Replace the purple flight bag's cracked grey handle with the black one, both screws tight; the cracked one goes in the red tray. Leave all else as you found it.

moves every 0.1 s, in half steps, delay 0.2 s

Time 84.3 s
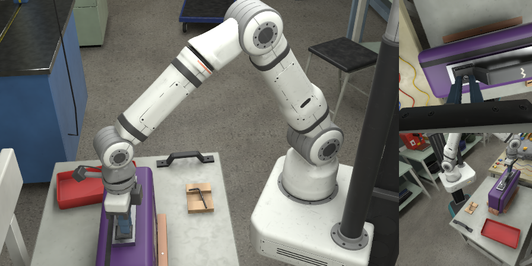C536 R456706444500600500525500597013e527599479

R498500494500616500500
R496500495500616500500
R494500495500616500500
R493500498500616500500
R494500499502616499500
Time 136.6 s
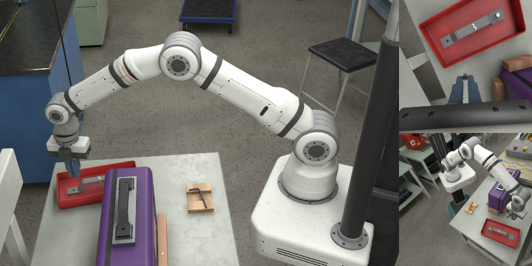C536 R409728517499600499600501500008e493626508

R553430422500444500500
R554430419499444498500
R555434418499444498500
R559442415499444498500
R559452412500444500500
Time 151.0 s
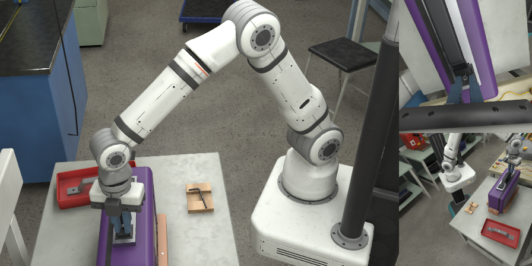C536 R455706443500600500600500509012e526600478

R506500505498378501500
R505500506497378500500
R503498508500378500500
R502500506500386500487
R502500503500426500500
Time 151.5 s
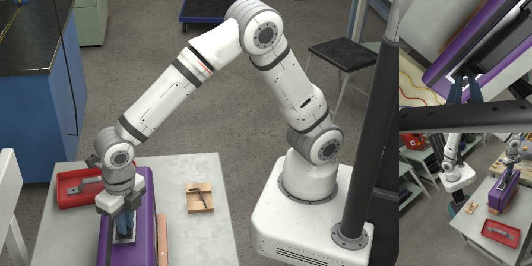C536 R457706444500600499539501592012e527599479

R501500502500470500500
hold
hold
hold
R499500496500548500500
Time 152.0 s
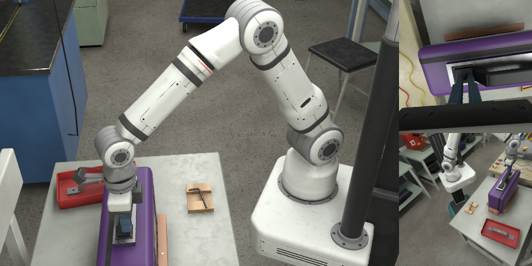C536 R457706445500600500496500600009e528599479

R498500494500596500500
R497500492500620500500
R495500494500622500500
R495500496500622500500
R495500496500622500500
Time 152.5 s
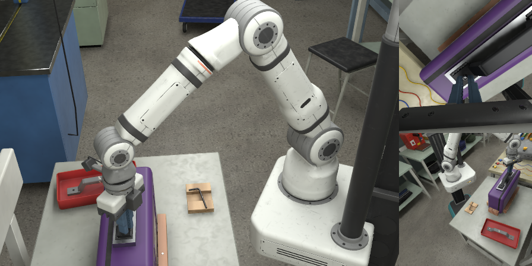C536 R456706444500600500565501576009e527600479

R493500498502622499500
R493500500502622499500
R493500500500622500500
R494500502500622500500
R495500504500624500500
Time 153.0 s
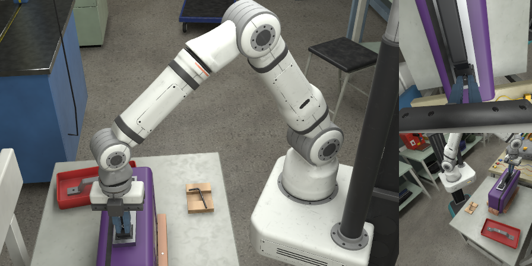C536 R455706443500600500597500478009e526600478

R496500505500624500500
R498500507500622500500
R498500507500614500510
R498500504500574500504
R500500500500522500500
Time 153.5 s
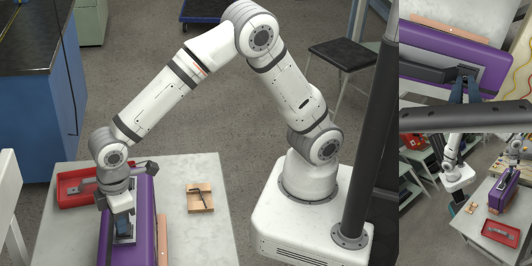C536 R453706444499600500519500402013e525601479

R503500500500456500500
R502500499500406500500
R504498495500382500500
R505500494500378500500
R506498495500378500500
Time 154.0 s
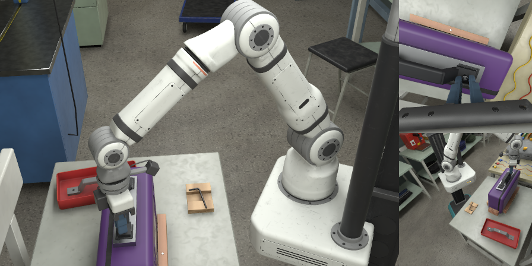C536 R454707444500600500563500422013e525601479

R508500497500378500500
R506500498500378500500
R506500501500378500500
R507498502498378501500
R508500504498378501500
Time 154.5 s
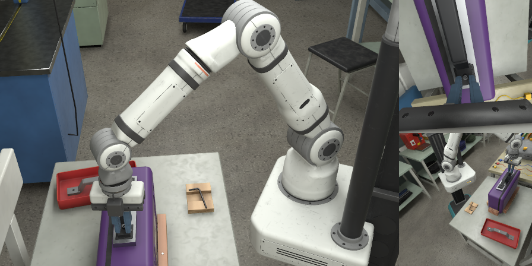C536 R455706443500600500598500519013e526600478

R506500505500378500500
R504500505500378500500
R502498506500378500500
R502498509498386501487
R501498504500424500500
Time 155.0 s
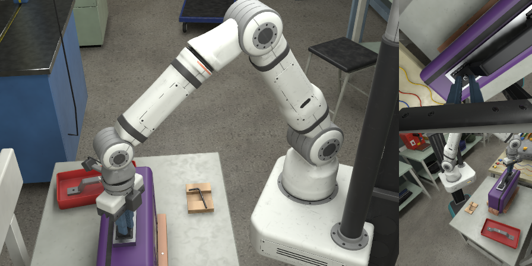C536 R457706444500600500519500598013e527599479

R501500502
hold
R500500497498508501500
R499500496500548500500
R500500493500592500500
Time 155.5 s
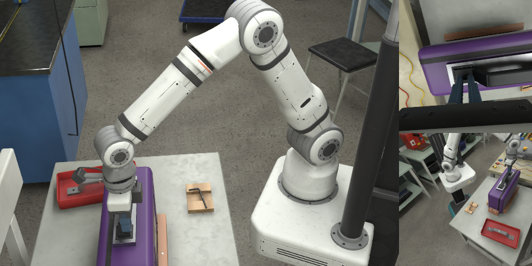C536 R457706445500600500497500600009e528599479

R497500492500618500500
R497500492500622500500
R495500494500622500500
R494500495500622500500
R493500498500622500500
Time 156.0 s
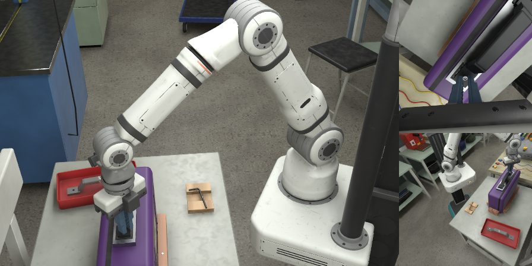C536 R456706443500600500586500551008e527600479

R493500498500622500500
R493500500500622500500
R493500500500622500500
R494500502500624500500
R495500504500624500500
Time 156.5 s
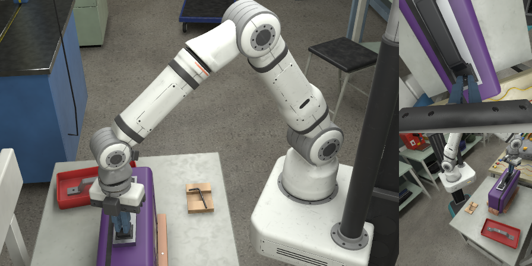C536 R454706443500600500590500457008e526600478

R496500505500622500500
R496500505500614500510
R498500504500574500504
R500500500500530500500
R501500502
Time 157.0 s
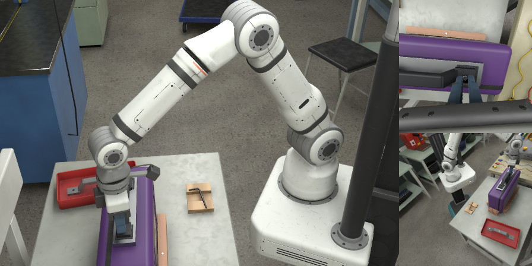C536 R453706444499600500516500401013e525601479

hold
R500500500
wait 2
R500500497500452500500
R502500496500404500500
R505500494500380500500
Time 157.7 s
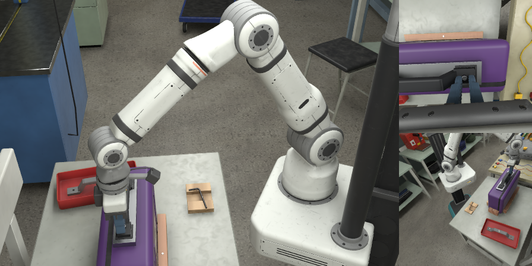C536 R453706444499600500525500403012e525601479

R506498495500378500500
R506498495500376500500
R506500498500376500500
R507500500500378500500
R507500500500378500500
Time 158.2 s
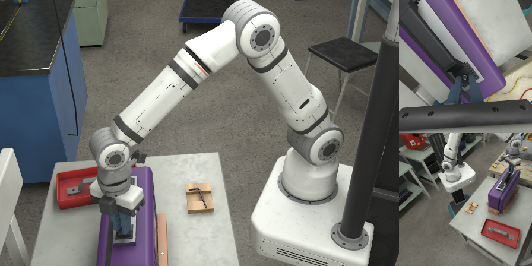C536 R455706443500600500599500487012e526600478

R507500502500378500500
R505500504500378500500
R505498506500378500500
R505498506500378500500
R504498505500378500500
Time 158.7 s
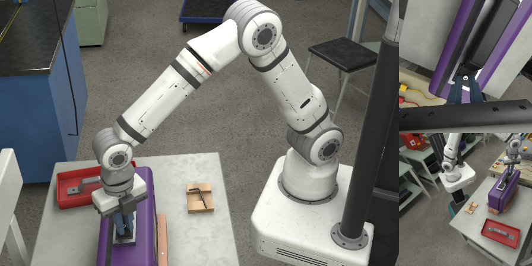C536 R456706444500600500566500575012e527600479

R502500506498386501487
R501500504498426501500
R500500503500470500500
hold
R499500498500508500500
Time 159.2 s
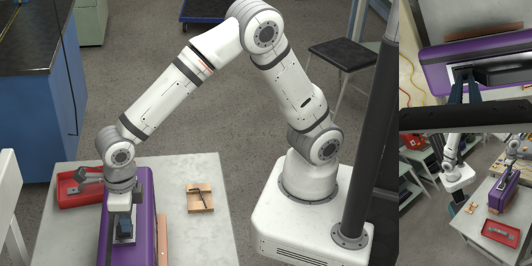C536 R457706445500600500496500600008e528599479

R499500496500550500500
R500500493500592500500
R498500494500616500500
R497500492500622500500
R495500494500624500500
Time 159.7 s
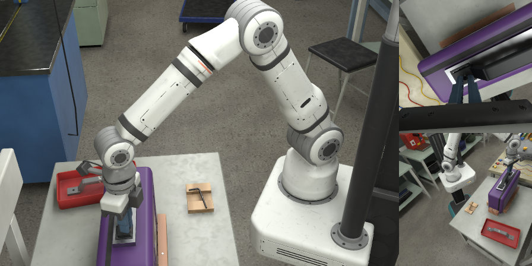C536 R456706444500600500557500582008e527599479

R495500496500622500500
R493500498500622500500
R494500499500622500500
R493500500500622500500
R494500502500622500500
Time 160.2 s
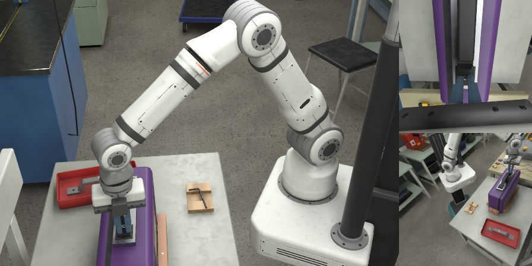C536 R455706443499600500600501499008e526600478

R495500504500622500500
R495500504500622500500
R496500505500622500500
R498500507500616500510
R500500503500574500504
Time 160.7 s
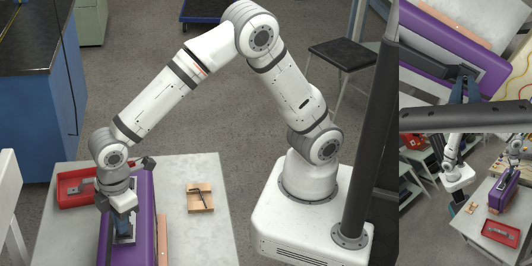C536 R453706444500600500546500411008e525601479

R501500502500530500500
hold
hold
hold
R499498498500492500500
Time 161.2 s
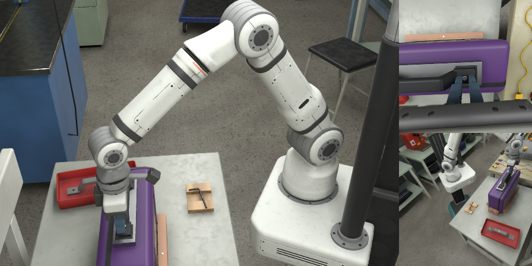C536 R453707445500600500514500401012e525601479

R500498497500456500500
R502500496500418500500
R504500495500396500500
R504500495500392500500
R505500496500392500500
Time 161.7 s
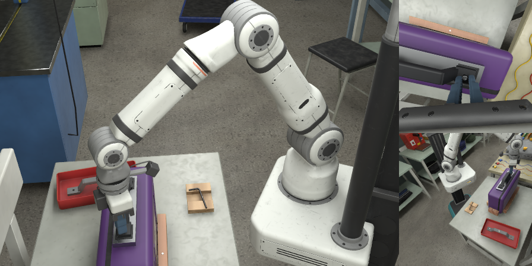C536 R454706444500600500558500419012e525601479

R506500495500392500500
R506498498500392500500
R507498500500392500500
R507500502500392500500
R507500502500392500500
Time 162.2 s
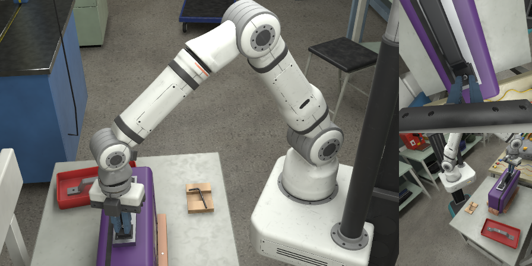C536 R455706443500600500600500501012e526600478

R504500502500392500500
R505498504500392500500
R504500505500392500500
R504500505500398500488
R502500503499434498500
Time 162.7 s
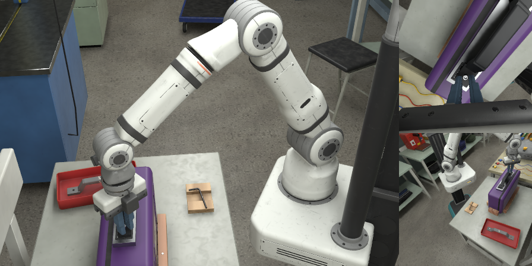C536 R456706444500600500556500583012e527599479

hold
R500498500500496500500
hold
hold
hold
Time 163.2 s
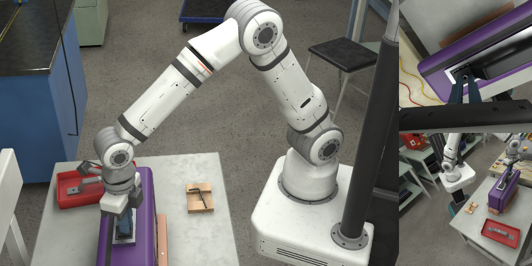C536 R457706444500600500530500595009e527599479

hold
R499500498498544501500
R496500495500588500500
R496500495500608500500
R495500496500608500500
R493500498500610500500
R494500499500610500500
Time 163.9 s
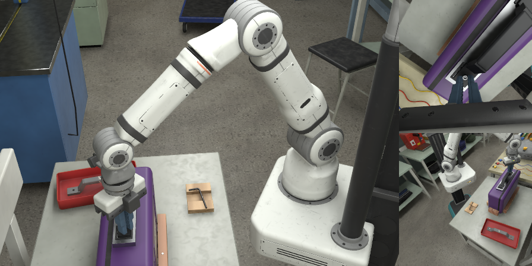C536 R456706443500600500577500563009e527600479

R493500500500610500500
R494500502502610499500
R495500504502610499500
R495500504502610499500
R496500505500610500500
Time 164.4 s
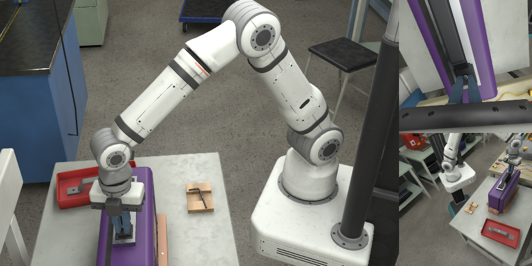C536 R454707443500600500596500471009e526600478

R496500505500604500510
R500500503500568500504
R500500500500520500500
R503500500500462500500
R503500500500418500500
